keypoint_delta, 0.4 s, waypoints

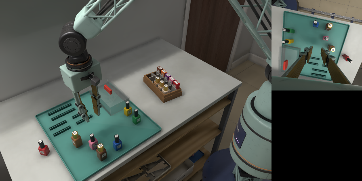R -198 694 691, 2 100 1, -75 2 -66, 42. Base. Camera 827, -1 64 77, 100 2 0

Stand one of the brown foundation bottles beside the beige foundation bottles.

R440514440493502498498499493 B500500500
